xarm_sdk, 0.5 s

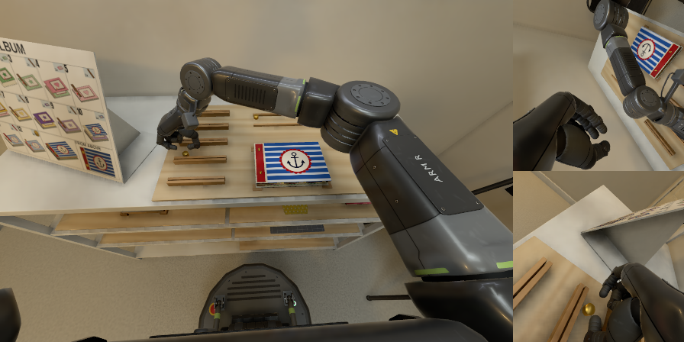R 492 189 893, 0 0 -100, 1 100 0, 16, tips 17 25 107, 17 69 108, 6 44 74, -10 40 66, -21 39 60. L 502 138 1240, 55 15 -82, -3 99 16, 10, tips 15 -35 124, 21 -59 126, 4 -59 125, -12 -60 122, -28 -62 109. Base. Head -3 47. Camera 142 -3 1270, 57 -4 -82, -5 -100 1
right.set_servo_cartesian([491.6, 188.9, 892.5, -179.8, 0.2, 179.5])
right.set_gripper_position(142)
right.move_thumb(17.0, 25.2, 106.7)
right.move_index(17.3, 68.9, 107.8)
right.move_middle(6.3, 43.6, 74.3)
right.move_ring(-10.1, 40.0, 66.5)
right.move_little(-21.3, 39.5, 60.0)
left.set_servo_cartesian([501.8, 138.0, 1239.7, 168.9, 33.2, 175.9])
left.set_gripper_position(84)
left.move_thumb(15.0, -34.7, 124.2)
left.move_index(21.0, -59.3, 125.6)
left.move_middle(4.1, -59.2, 125.0)
left.move_ring(-12.4, -60.0, 121.7)
left.move_little(-27.8, -61.9, 109.3)
base.move(0.0, 0.0, 0.0)
head.move(-3.1, 47.0)

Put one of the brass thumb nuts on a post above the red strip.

right.set_servo_cartesian([492.7, 188.7, 864.5, -179.7, 0.1, 179.6])
right.set_gripper_position(144)
right.move_thumb(17.0, 25.4, 107.1)
right.move_index(17.1, 69.2, 107.4)
right.move_middle(6.3, 43.2, 74.4)
right.move_ring(-10.1, 39.9, 66.5)
right.move_little(-21.1, 39.5, 60.1)
left.set_servo_cartesian([502.0, 138.0, 1239.5, 168.9, 33.2, 175.9])
left.set_gripper_position(86)
left.move_thumb(15.0, -34.9, 124.1)
left.move_index(21.0, -58.6, 124.9)
left.move_middle(4.1, -59.1, 125.4)
left.move_ring(-12.5, -59.7, 121.8)
